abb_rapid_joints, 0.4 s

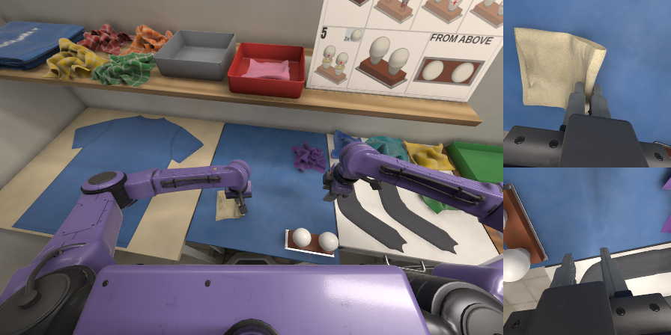R joints 98 79 70 133 -69 -96 5, 368 -275 137, 0 0 -100, 98 -20 0, 36. L joints 63 31 90 112 -84 -104 117, 380 47 43, 0 0 -100, 6 -100 0, 11. Torso joints 753. Base. Head 0 57. Camera 120 0 695, 54 0 -84, 0 -100 0
T_ROB_R: MoveAbsJ [97.9,78.8,69.5,133.0,-68.8,-95.6,4.8], vmax, fine, tool0;
T_ROB_R: g_MoveTo 36.3;
T_ROB_L: MoveAbsJ [63.0,31.5,90.0,112.0,-84.5,-103.6,117.2], vmax, fine, tool0;
T_ROB_L: g_MoveTo 11.0;
Set_torso [753.3];
Set_base [0.0,0.0,0.0];
Set_head [0.0,57.4];

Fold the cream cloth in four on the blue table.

T_ROB_R: MoveAbsJ [97.9,78.8,69.5,133.0,-68.8,-95.6,4.9], vmax, fine, tool0;
T_ROB_L: MoveAbsJ [67.7,37.0,92.8,118.9,-76.3,-108.0,113.3], vmax, fine, tool0;
T_ROB_L: g_MoveTo 7.9;
Set_head [0.1,57.4];
